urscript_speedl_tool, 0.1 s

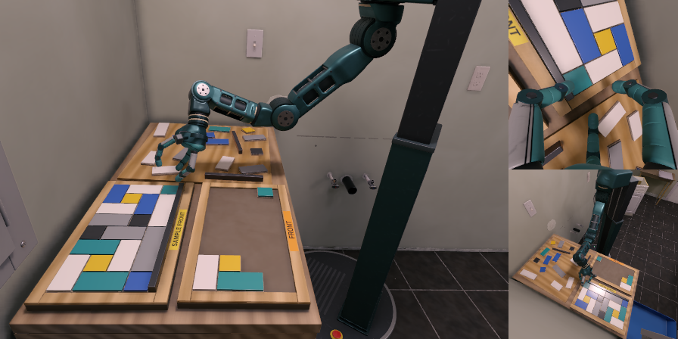R -222 477 834, -51 84 -15, -59 -22 78, 67, tips 0 -42 153, 36 21 152, -36 21 152. Base. Camera 565, 3 49 87, 100 -6 0

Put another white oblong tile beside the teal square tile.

speedl(in_tool([-0.057, 0.229, 0.046, -0.17, 0.13, -0.15]), a=5)
rq_move(139)
set_thumb([0.000, 0.000, 0.000])
set_index([0.000, 0.000, 0.000])
set_middle([0.000, 0.000, 0.000])
set_base([0.000, 0.000, 0.00])
